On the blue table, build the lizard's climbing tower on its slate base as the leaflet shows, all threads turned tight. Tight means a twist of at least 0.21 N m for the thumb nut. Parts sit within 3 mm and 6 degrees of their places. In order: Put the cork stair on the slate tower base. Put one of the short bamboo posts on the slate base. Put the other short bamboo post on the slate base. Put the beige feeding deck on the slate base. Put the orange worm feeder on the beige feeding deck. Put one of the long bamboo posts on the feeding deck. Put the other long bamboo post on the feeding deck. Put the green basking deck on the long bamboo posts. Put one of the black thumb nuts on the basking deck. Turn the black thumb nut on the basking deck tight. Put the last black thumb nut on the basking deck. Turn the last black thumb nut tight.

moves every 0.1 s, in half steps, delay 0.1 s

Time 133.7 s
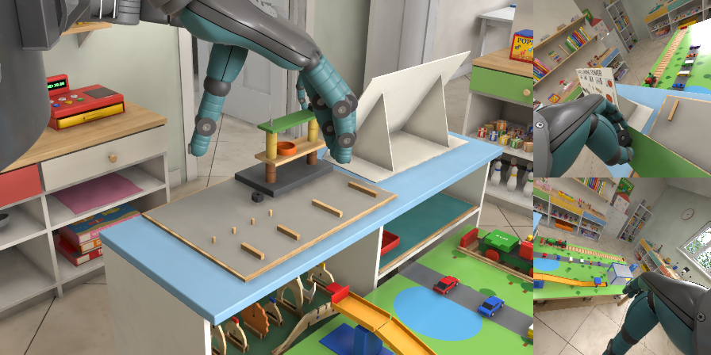C526 R500550366499600500600501507096t515488623i521606624m504606625r487607622e397505318 L532622599500600500404500471034t515478625i524429625m506428625r490460565e419560591

L500502500500406500500
L502500500500400500500
L500500500502396500500
L500500500502396500500
L500500500502406500500
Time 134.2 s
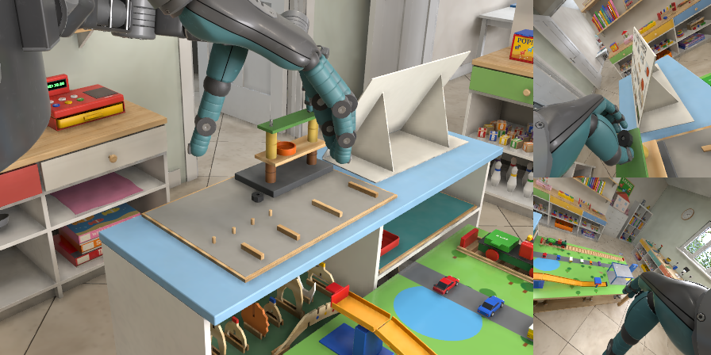C526 R500550366499600500600501507096t515488623i521606624m504606625r487607622e397506318 L533622599500600500458500409034t515478625i524429625m506428625r490460566e430568585

L500500498500442502500
L498502498500478502500
L498502500
hold
Lt500494500i500504500m500504500
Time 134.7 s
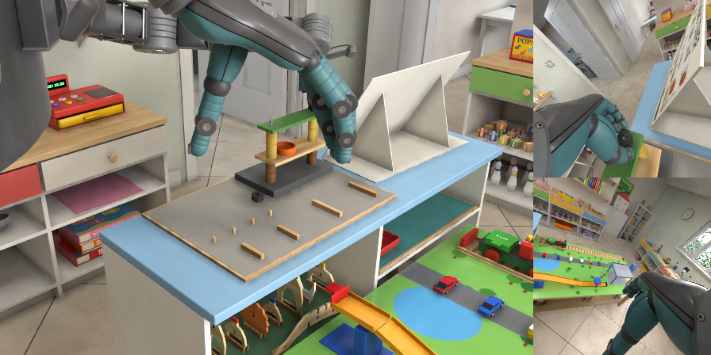C526 R500550366499600500600501507096t515488623i521606624m504606625r487607622e397506318 L532622599500600500501500400034t515478625i524429625m506428625r490460566e441573579

L498502500500504502500
L496502500500508500500i500504500m500504500
L498502500500510500500t499500500i500503500m500504500
L498500502500518500500t500493498m500502499r500500499
L500500502498550500500t501484495i499506498m500505498r500500497
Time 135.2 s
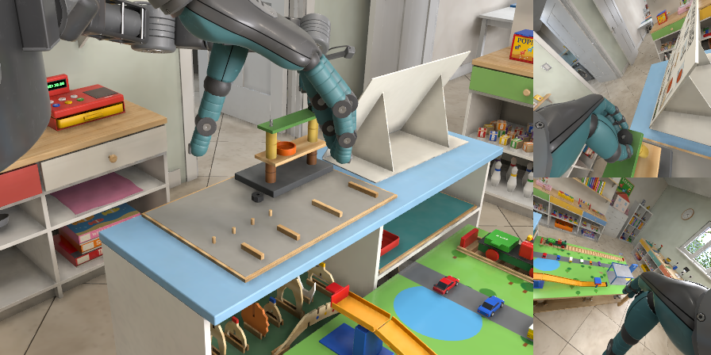C526 R500550366499600500600501507096t515488623i521606624m504606625r487607622e397506318 L532622599500600500496500400026t515474625i524433625m506433625r490460566e439573580

L500500502498582500500t502477493i498509497m499507497
L500500502500596500500t501480494r500500497
L500498502500600500500t501480494i499510498m500507498r500500497e434456534
L500498502500598500500
L500498502498596500500t501481494r500500497
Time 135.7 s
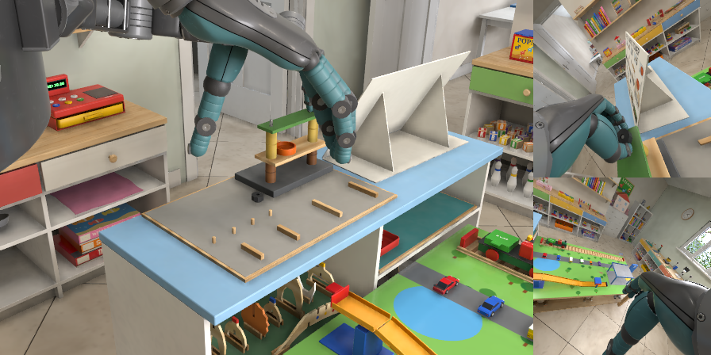C526 R500550366499600500600501507096t515488623i521606624m504606625r487607622e397506318 L532623599499600500435500424022t516471624i523434625m505435624r490459562e425566588

L500500502498586500500t500483495i499508497m500506498r500499497e476472512
L502500500498578498500t500485496i499507498m500505499
L502500500498572498500t500488497i499506498m500504499r500499497
L502500500498572500500
L502500500500572500500t500489497i499505499m500503499r500499498
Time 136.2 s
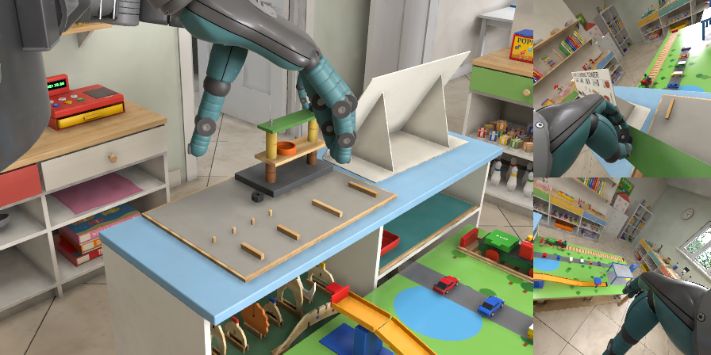C526 R500550366499600500600501508096t515488623i521606624m504606625r487607622e397506318 L532622599500600500400500490022t516471624i524434625m506435625r490458558e419560590

L500500500500574500500
L500500500500580500500t500489497r500499499
L500500500500578500500
L502500498500550500500t499490498
hold
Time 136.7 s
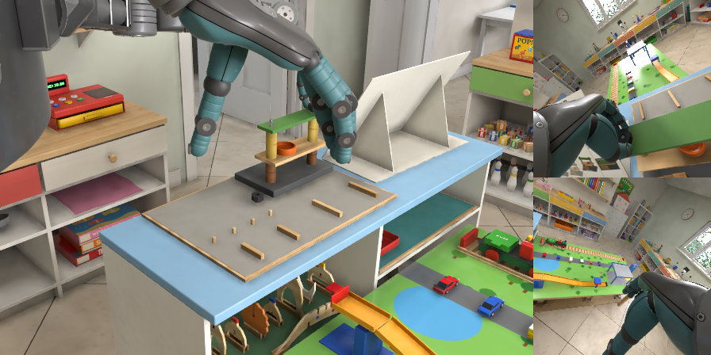C526 R500550366499600500600501507096t515488623i521606624m504606625r487607622e397506318 L532622599500600500417500555022t516471624i524434625m506434625r490457556e430567586

L500500498
Lm500502499
Lt500493498i500503499
L500500500500496500500t500498500i500501500m500501500
L502500498500492500500t500501500i500499500m500499500
